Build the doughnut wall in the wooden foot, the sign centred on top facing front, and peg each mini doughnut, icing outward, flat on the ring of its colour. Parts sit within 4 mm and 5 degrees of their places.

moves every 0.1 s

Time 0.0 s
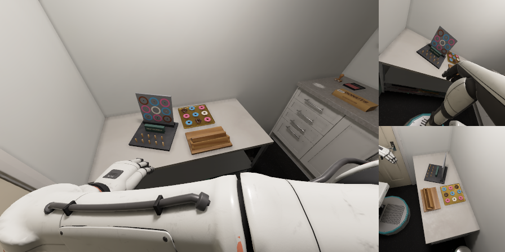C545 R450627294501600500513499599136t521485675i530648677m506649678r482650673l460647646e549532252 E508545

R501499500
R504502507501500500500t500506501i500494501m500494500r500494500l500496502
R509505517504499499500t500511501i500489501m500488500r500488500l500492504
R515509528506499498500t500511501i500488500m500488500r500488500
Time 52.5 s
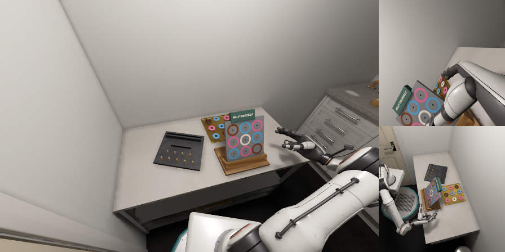C545 R634652377406501534533525591136t521484675i534649677m509649678r486557596l469555586e614580289 E508545

Rl501500498
hold
hold
R493497496495498500500t500512502i500495501m500495500
R486496493490497501500t500518502i500489501m500489500
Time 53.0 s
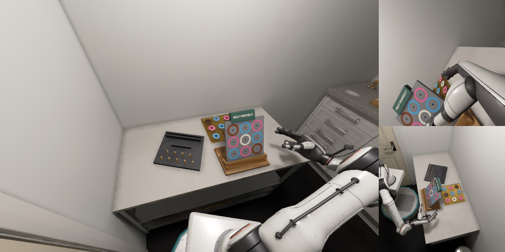C545 R633652377406502533532527591136t521487676i534647678m509648678r486557594l470555585e613579288 E508545

R479493491487496502500t500516501i500487500m500488500
R474493489484495503500t500511500i500489500m500488500
R472492488482494502500t500511500i500489500m500488500
R472492488481494500500t500514500i500488500m500488500
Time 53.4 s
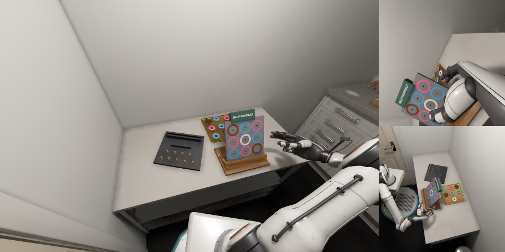C545 R623650372404505526525548584102t521507677i534630678m509631678r486557594l470555585e607569287 E508545

R472491487481494499500t500513500i500489500m500488500
R472491487481495498500t500510500i500489500m500488500
R470491487481495496500t500509500i500488500m500488500
R470490487482495495500t500508500i500488500m500488500
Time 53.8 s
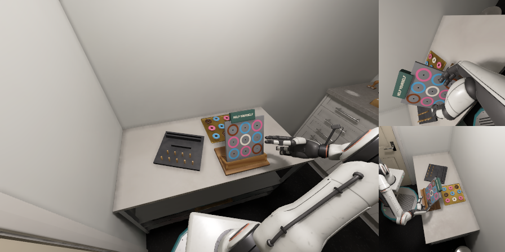C545 R611647366402513518522570568071t521522677i534614678m509615678r486557594l470555585e596557285 E508545

R470490487483495494500t500508500i500488500m500488500
R469490486482495493500t500509500i500488500m500488500
R468490487483496491500t500509500i500488500m500488500
R468491488484496490500t500510500i500487500m500487500
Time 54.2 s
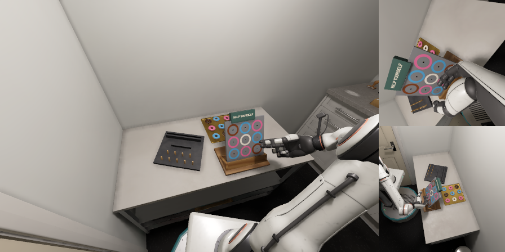C545 R599644360404526508527583549044t521533677i534598678m509599678r486557594l470555585e582546281 E508545

R467491488484496488500t500510500i500487500m500487500
R467492489485495487500t500511500i500494500m500494500
R466493490487495486500t500502500
R466495492488495486500t500503499i500496499m500497499r500500498l501501499
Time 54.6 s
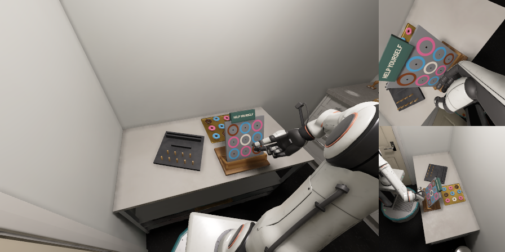C545 R586642355410544496540586532022t521544677i534588678m509588678r486557594l470555585e567539276 E508545

R465495492489495485500t500502500i500497500m500497500r501500500l501500500
R464496493491494484500t500502500i500499500m500499500r501500500
R463498494493494483500t500504499i500499499m500499499r500500497l500500498
R463499495494493483500t500501500i500500499m500499500r499500500l500500501
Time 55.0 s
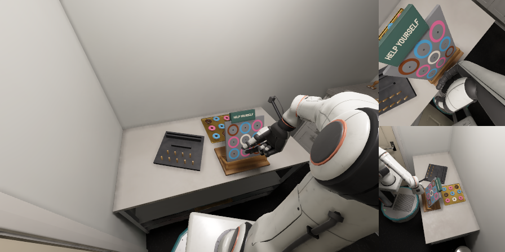C545 R571642351424563482558577524017t521546676i534585678m509586678r487557593l470555584e554534268 E508545

R464501496496492483500t500504499i500498499m500498499r499500499l500500499
R463503497498492483500i500499500r500501497l500501497
R462505497500492483500r500500496l501501496
R462506499501491484500m500499500r500500496l501501496
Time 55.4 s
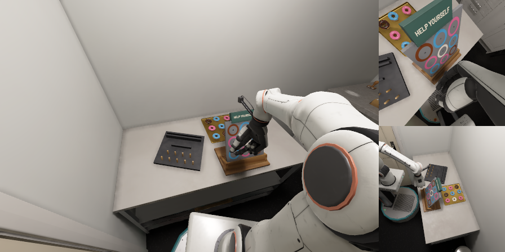C545 R557644349446580472574560530012t521550676i534583677m509584677r486558589l470556581e546533260 E508545

R461508500503490485500r500501496l500501497
R461511502504490485500
R461514503505490486500t500498501i500502501m500501501r500500507l500499506
R460517505506489487500m500502501r500499504l500499503
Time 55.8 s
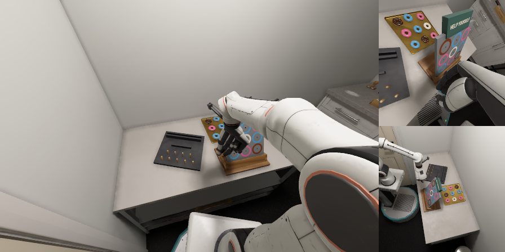C545 R542649350471591470580540544013t521550676i534584677m509583677r486558588l469557580e544533257 E508545

R459519506508488488500r500500503l500500502
R459521506509488489500r500500503l501500502
R458522507510488491500r500500503l501500502
R457524507511488493500l501500502
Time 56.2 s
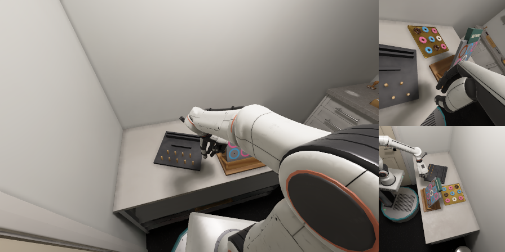C545 R525659354494598479576518563016t521548676i534585678m509585678r486557593l470556584e541533262 E508545

R457525507512488495500l500499501
R458528506512489497500
R470532505509492499500
R484534503506496501500
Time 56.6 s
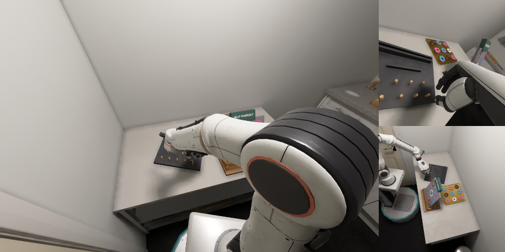C545 R508671358504600495565502576016t521548676i534585678m509585678r486557594l469555585e532535271 E508545

R495529501
R501521500501500501500
R503514500
R503510500
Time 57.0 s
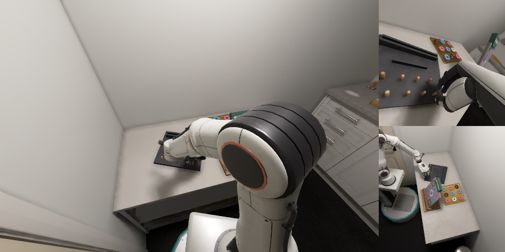C545 R507681358503600497564500577016t521548676i534585678m509585678r486557594l469555585e527538277 E508545

hold
hold
R501499499
hold
hold
